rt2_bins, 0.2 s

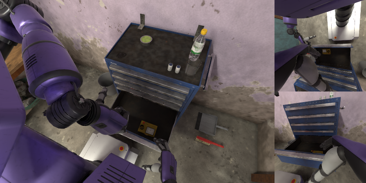R 318 -398 618, 12 63 -77, 99 -10 8, 168, tips 26 -19 216, 41 183 218, 11 183 219, -17 70 116, -37 68 104. L 405 -138 1020, 75 25 -61, 40 58 72, 168, tips 27 18 216, 41 -183 218, 11 -183 220, -17 -70 116, -37 -68 104. Camera 207 -408 1667, 44 25 -86, 41 -91 -6

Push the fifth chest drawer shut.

0 104 126 126 141 129 103 0 128 128 128 128 128 128 128 128 128 128 128 128 128 128 128 128 128 128 128 128 128 0 128 128 128 128 128 128 128 128 128 128 128 128 128 128 128
